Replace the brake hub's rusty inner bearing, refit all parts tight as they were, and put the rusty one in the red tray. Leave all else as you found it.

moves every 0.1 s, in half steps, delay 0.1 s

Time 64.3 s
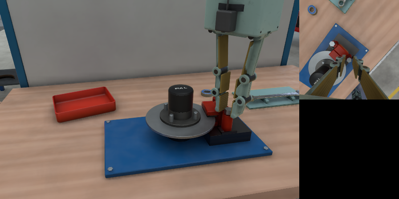C526 R542564375500600500555500417028e493398305

R500500500500582500500
R500500500500584500500
R500500500500582500500
R500500500500582500500
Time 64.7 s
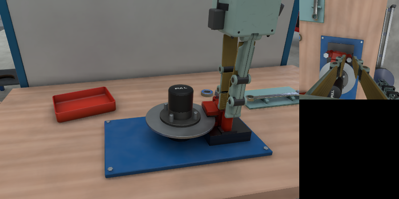C526 R542564375500600500497500400028e493398305

R500500500500582500500
R500500500500582500500
R500500500500582500500
R500500500500582500500
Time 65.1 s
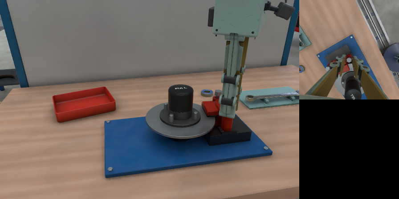C526 R542564375500600500440500420028e493398305

R500500500500582500500
R500500500500582500500
R500500500500582500500
R500500500500582500500
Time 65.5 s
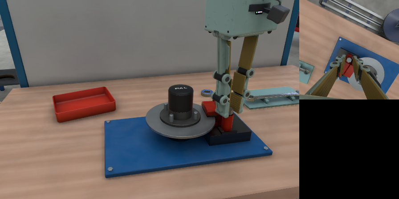C526 R542564375500600500405500470028e493398305

R500500500500582500500
R500500500500582500500
R500500500500582500500
R500500500500582500500
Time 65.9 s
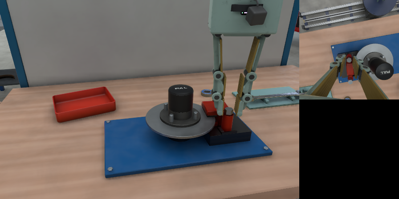C526 R542564375500600500405500531028e493398305

R500500500500582500500
R500500500500582500500
R500500500500582500500
R500500500500582500500
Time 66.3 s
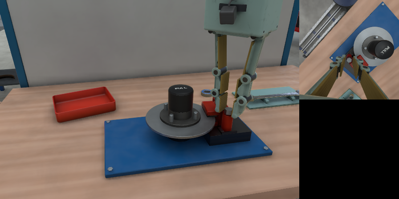C526 R542564374500600500441500581028e493398305

R500500500500582500500
R500500500500582500500
R500500500500582500500
R500500500500582500500
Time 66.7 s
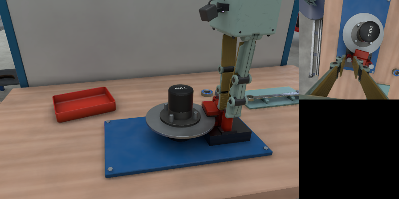C526 R542564375500600500498500600028e493398305

R500500500500582500500
R500500500500582500500
R500500500500582500500
R500500500500582500500
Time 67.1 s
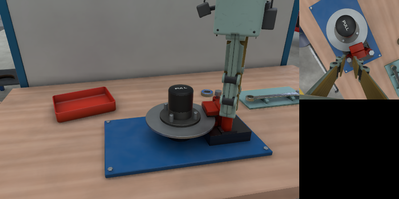C526 R542564375500600500557500582028e493398305

R500500500500582500500
R500500500500582500500
R500500500500578500500
R499500499500550500500
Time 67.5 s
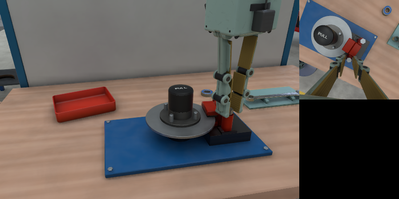C526 R542564375500600500594500534028e493398305

R499500499500518500500
R500500500
hold
R500500500500500500472
hold
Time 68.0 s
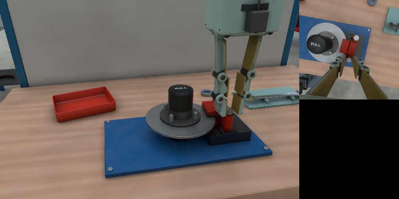C526 R542564375500600500598500519028e493398305

R500500500
hold
hold
hold
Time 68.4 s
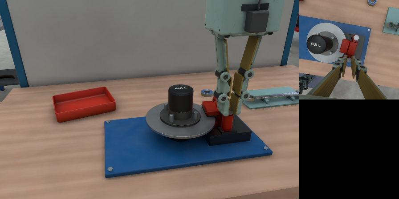C526 R542564374500600500598500519015e493398305

R500500500500496500500
R500500500500468500500
R500500500500436500500
R500500500500422500500
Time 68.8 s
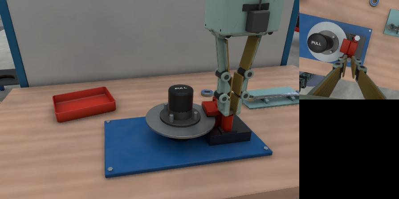C526 R542564374500600500594500535015e493398305

R500500500500418500500
R500500500500418500500
R500500500500418500500
R500500500500418500500
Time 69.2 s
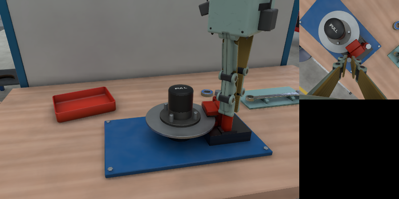C526 R542564375500600500556500583015e493398305

R500500500500418500500
R500500500501418501500
R500500500501418501500
R500500500500418500500
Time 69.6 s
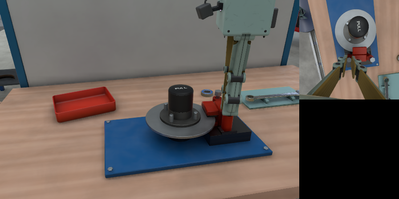C526 R542564375500600500498500600015e493398305

R499500499500418500500
R499500499501418501500
R499500499500418500500
R499500499500418500500
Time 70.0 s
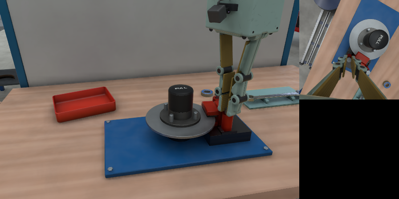C526 R542564375500600500440500580015e493398305

R499500499499418501500
R499500499500418500500
R499500499500418500500
R499500499499418501500
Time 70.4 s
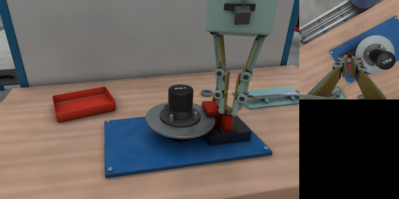C526 R542564375500600500405500531015e493398305

R499500499499418501500
R501500499499418501500
R500500500499418501500
R500500500500418500500
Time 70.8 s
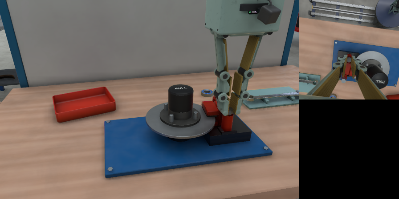C526 R542564375500600500405500470015e493398305

R500500500500416500500
R501500499499418501500
R501500499500418500500
R500500500500418500500
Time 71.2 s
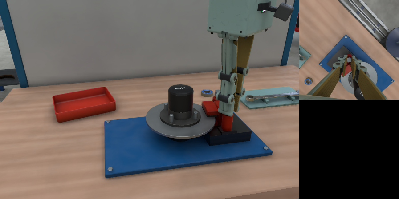C526 R542564375500600500440500420015e493398305

R500500500499418499500
R500500500500418500500
R501500499500418500500
R501500499499418499500
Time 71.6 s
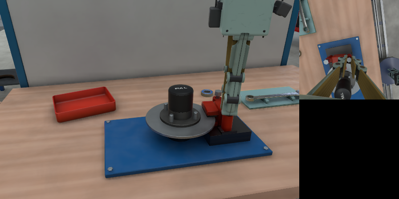C526 R542564375500600500498500400015e493398305

R500500500500418500500
R500500500500418500500
R500500500499424499500
R500500500500454500500
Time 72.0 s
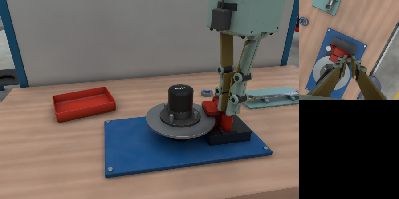C526 R542564375500600500556500417015e493398305

hold
hold
R500500500500500500513
hold
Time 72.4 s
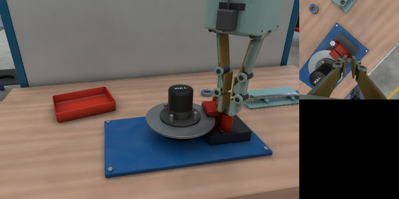C526 R542564374500600500566500425015e493398305

hold
hold
hold
R500500500500522500500
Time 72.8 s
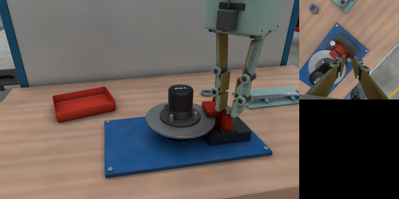C526 R542564375500600500566500425028e493398305

R500500500500556500500
R500500500500576500500
R500500500500582500500
R500500500500584500500
